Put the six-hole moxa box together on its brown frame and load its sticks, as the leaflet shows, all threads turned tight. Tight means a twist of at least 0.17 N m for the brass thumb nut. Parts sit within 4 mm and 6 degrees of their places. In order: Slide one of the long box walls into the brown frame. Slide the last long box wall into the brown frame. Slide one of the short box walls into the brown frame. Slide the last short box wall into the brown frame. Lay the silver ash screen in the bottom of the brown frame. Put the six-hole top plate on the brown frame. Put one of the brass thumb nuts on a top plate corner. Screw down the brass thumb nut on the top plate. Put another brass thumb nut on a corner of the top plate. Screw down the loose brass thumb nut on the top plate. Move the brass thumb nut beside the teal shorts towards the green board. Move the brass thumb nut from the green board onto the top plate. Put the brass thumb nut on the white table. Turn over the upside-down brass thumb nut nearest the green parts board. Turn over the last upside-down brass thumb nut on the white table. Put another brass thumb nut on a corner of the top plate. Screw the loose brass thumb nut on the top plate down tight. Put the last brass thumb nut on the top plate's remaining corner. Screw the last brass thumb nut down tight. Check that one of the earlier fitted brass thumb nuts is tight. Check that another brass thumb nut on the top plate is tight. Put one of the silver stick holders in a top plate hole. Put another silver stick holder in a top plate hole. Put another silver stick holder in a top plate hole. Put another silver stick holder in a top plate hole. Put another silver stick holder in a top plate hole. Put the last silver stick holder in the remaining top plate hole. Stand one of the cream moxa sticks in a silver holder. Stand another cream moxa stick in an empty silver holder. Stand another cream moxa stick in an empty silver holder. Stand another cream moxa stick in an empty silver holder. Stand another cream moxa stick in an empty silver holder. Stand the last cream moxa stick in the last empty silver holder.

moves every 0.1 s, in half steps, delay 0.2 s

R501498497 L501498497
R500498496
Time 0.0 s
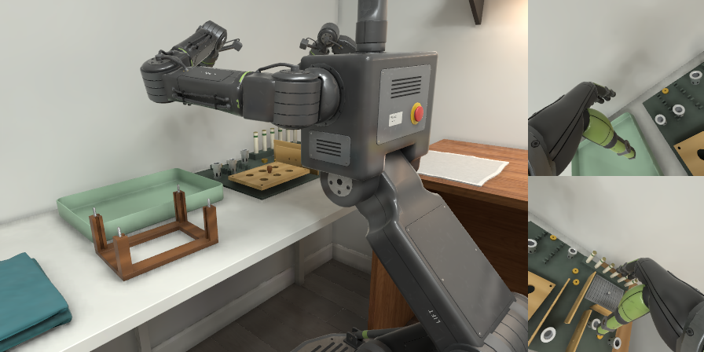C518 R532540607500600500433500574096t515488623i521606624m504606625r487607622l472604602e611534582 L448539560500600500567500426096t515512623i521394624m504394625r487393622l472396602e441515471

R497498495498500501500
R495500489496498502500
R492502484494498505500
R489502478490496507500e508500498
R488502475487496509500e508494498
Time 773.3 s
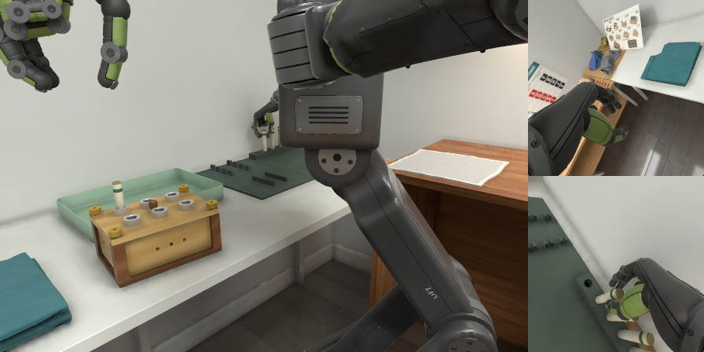C518 R494584640499600501406499533022t515528624i524566625m506565625r490540566l478539560e546506572 L457504333498600500599502511034t515478625i524429625m506429625r490460566l479461559e548489317

Rt500505500i500496500m500495500
Rt500505500i500495500m500495500
Rt500500499i500495500m500500499
Rt500499499i500495500m500500499
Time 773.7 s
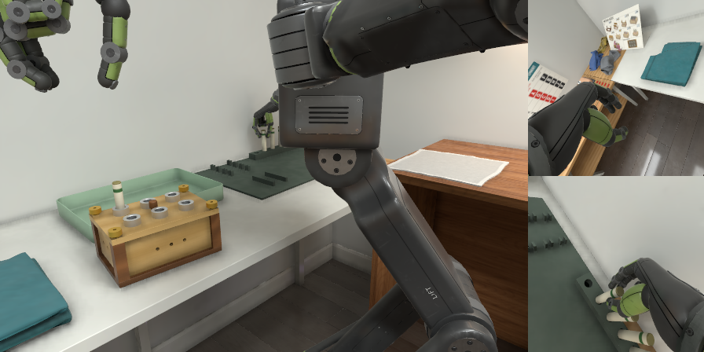C518 R494584640499600501406499533013t515532625i524561625m506560626r490540566l478539560e546506572 L457504333498600500599502511034t515478625i524429625m506429625r490460566l479461559e548489317

Rt500506499i499499500m500497499
Rt501512498i499499499m500495499r500501498l501501498
Rt501511498r500500497
Ri499497498m500495498l501500497
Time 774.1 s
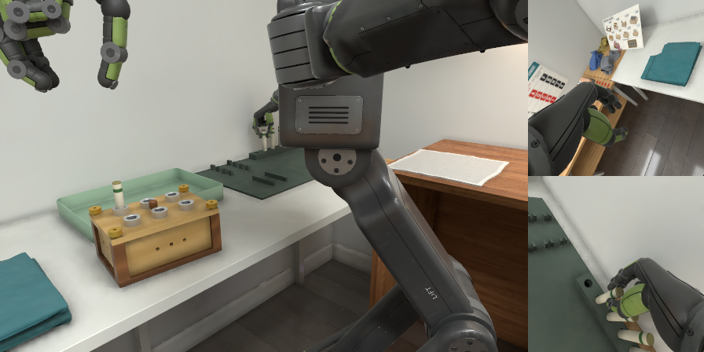C518 R494584640499600501406499533012t515532625i524559626m506559625r490540566l478539560e546506572 L457504333498600500599502511034t515478625i524429625m506429625r490460566l479461559e548489317

Rt501509497i499495498m500494497r500500497l501500497
Rr500500497
Rt500510497i499496499r500500497l500500498
Rr500500497l500500498
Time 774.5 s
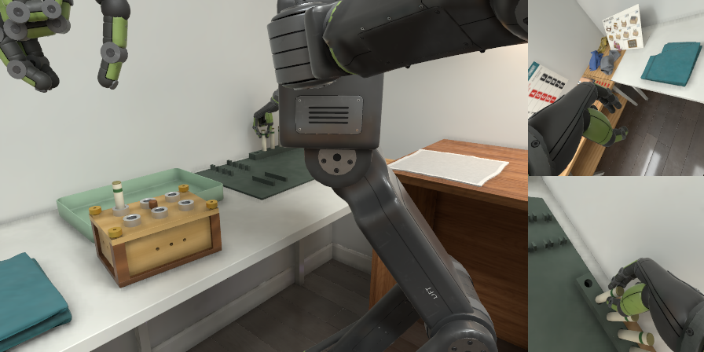C518 R494584640499600501406499533011t516534625i524559625m507559625r490540562l479539556e546506572 L457504333498600500599502511034t515478625i524429625m506429625r490460566l479461559e548489317

Rl500500498
Rm499494498r500501497l500501498
R496498497t500511497l500501498
R494498496
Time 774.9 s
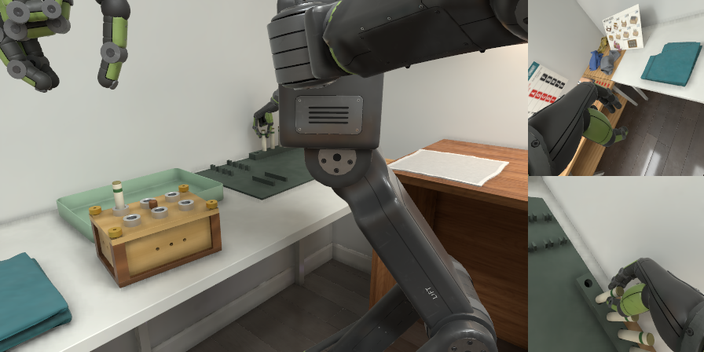C518 R494584640499600501406499533011t515534625i523559625m506559625r490540559l479540553e546506572 L457504333498600500599502511034t515478625i524429625m506429625r490460566l479461559e548489317

Ri500495499r500501499l500501499
Rm500493497l500501499
Ri499495498r500501499
Rt500512496r500501499
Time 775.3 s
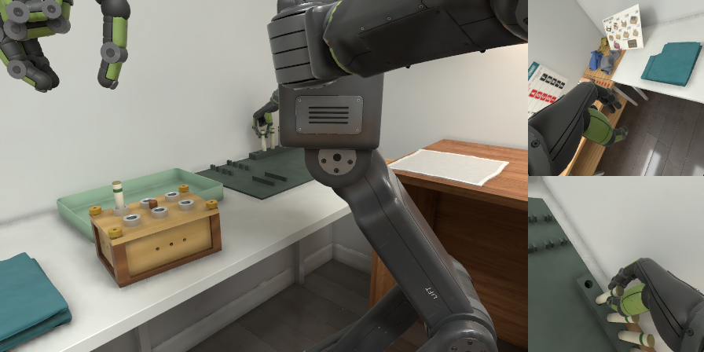C518 R493584639499600501406499533010t515534625i524559626m506559625r490541557l478541552e546505572 L457504333498600500599502511034t515478625i524429625m506429625r490460566l479461559e548489317

R499490498
R499470498r499501499
R492454493498500501500
R478452477
R461456461500498500500
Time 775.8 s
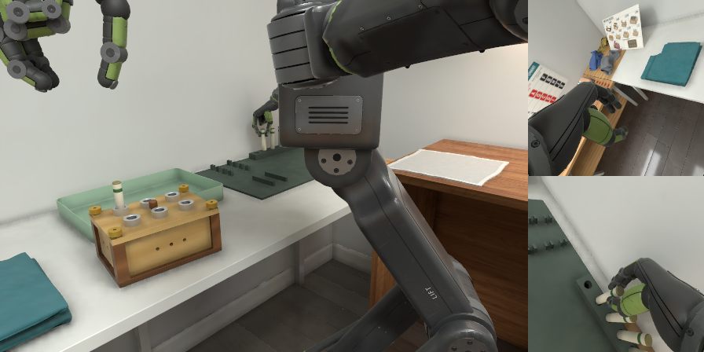C518 R493581640499600501406499533010t515534624i524559625m506559625r490542556l478541551e548505572 L457504333498600500599502511034t515478625i524429625m506429625r490460566l479461559e548489317

R443464443500496500500
R432470429500496500500
R430474421500496500500
R435476418500496500500
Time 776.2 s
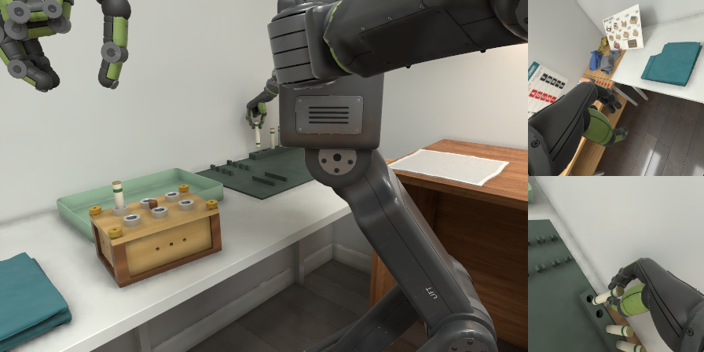C518 R485572631498600500405498531010t515534624i524559625m506559625r489543556l478541551e555502571 L457504333498600500599502511034t515478625i524429625m506429625r490460566l479461559e548489317

R436478415500494500500
R441478415
R442480415498496501500
R446482413498494501500
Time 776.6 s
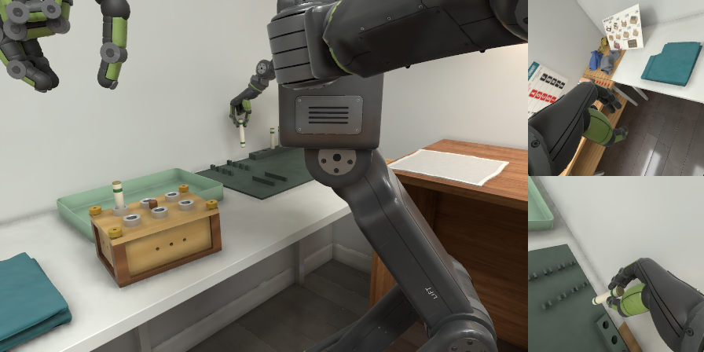C518 R471566613498600501404498528010t515534624i524559625m506559625r489543556l478541551e557501570 L457504333498600500599502511034t515478625i524429625m506429625r490460566l479461559e548489317

R449482409
R450482407500496500500
R452482406500496500500m500492497
R454484407499496498500
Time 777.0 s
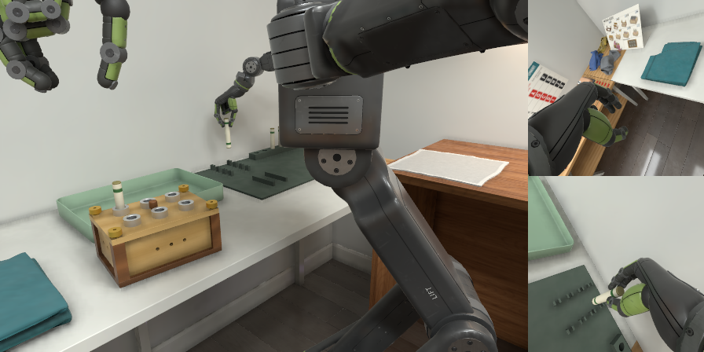C518 R459562594497600500403498524010t515534624i524559625m506559625r489543556l478541551e556501570 L457504333498600500599502511034t515478625i524429625m506429625r490460566l479461559e548489317

R456484406497496499500
R460486404498496501500
R463486402500494500500e456498506 Le501500502
R466486403e450498507
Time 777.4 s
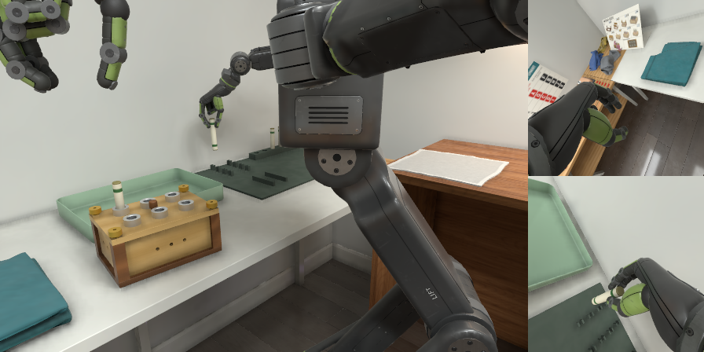C518 R448558570498600499402498521010t515534624i524559625m506559626r489543556l478541551e548502572 L457505333498600500599502511034t515478625i524429625m506429625r490460566l479461559e548489317

R465484401500496500500e445498505
R469490400500496500500e439500503
R469486401500496500500e432496502
R473486400500496500500e427496496
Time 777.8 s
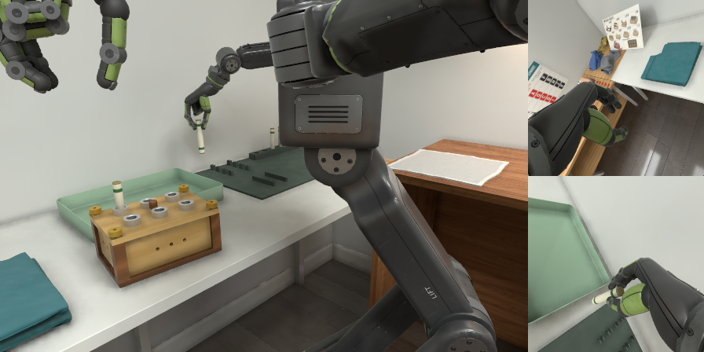C518 R442556551498600499402498517010t515534624i524559625m506559626r489543556l478541551e539502573 L457505333498600500599502511034t515478625i524429625m506429625r490460566l479461559e548489317

R475488399500496500500e422496491
R477490398498496501500m499491496
R477490400498496501500
R481490398499496498500
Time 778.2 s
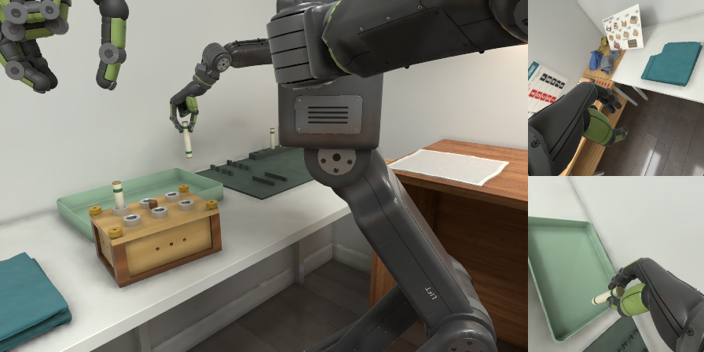C518 R436553528498600499401498514010t515534624i524559625m506559626r489543556l478541551e523501572 L457505333498600500599502511034t515478625i524429625m506429625r490460566l479461559e548489317

R483490397499496498500
R483490397500496500500e408494458
R486492398500496500500e407490447
R487492397500496500500e412488443
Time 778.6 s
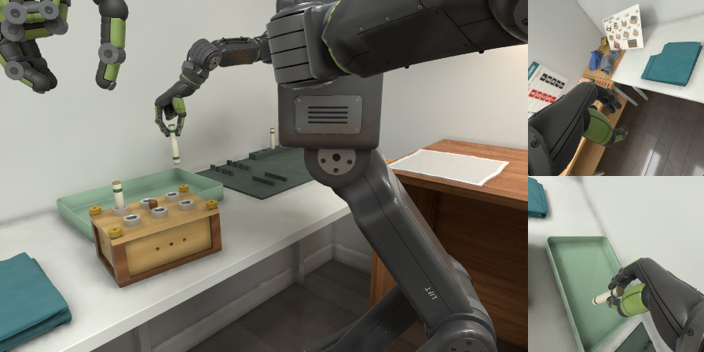C518 R432551505499600498401499512010t515534624i524559625m505559625r489543556l478541551e503501566 L457505333498600500599502511034t515478625i524429625m506429625r490460566l479461559e548489317

R488492399 Le501496502
R491492400500496500500
R490492398
R493498399498496501500
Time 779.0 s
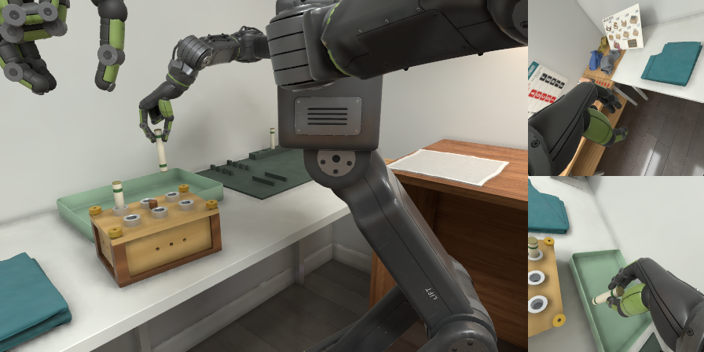C518 R429550482499600499400500509010t515534624i523559625m505559625r489543556l478541551e483499553 L456505333498600500599502511034t515478625i524429625m506429625r490460566l479461559e548489317

R494496398t499511497i500496499
R494496398500496500500
R496498397e452496406
R497502399498498501500e460496400
